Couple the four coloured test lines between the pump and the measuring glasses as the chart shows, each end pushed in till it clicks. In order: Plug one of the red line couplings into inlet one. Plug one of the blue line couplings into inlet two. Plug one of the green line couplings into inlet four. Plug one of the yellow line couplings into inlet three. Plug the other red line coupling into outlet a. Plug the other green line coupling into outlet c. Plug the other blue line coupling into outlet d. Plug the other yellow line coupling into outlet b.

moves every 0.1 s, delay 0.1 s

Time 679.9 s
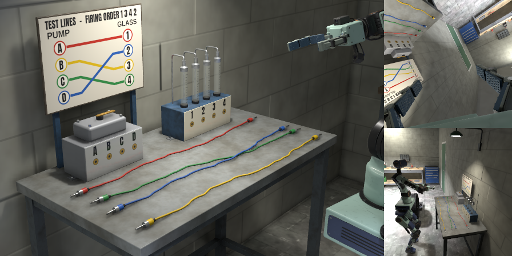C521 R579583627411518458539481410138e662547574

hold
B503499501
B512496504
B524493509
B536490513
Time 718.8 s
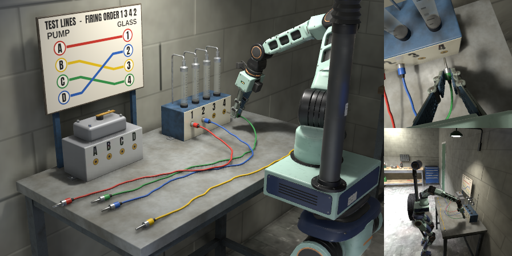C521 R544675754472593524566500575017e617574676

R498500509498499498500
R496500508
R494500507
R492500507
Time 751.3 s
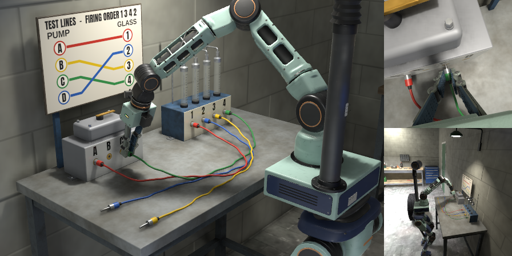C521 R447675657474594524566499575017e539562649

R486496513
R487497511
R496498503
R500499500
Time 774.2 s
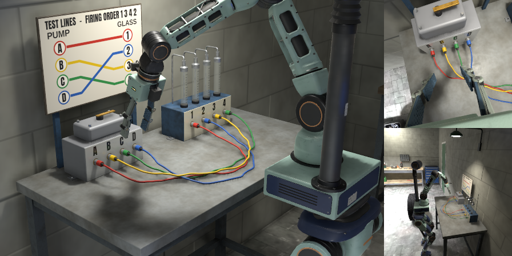C521 R457645630474594524566499575070e553543631

hold
hold
hold
hold
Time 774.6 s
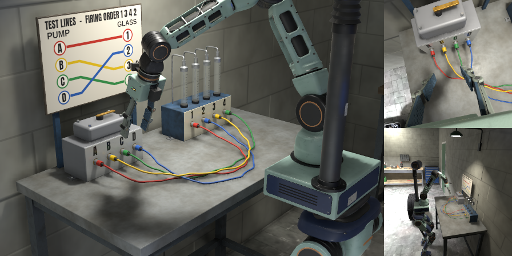C521 R457645630474594524566499575070e553543631

done
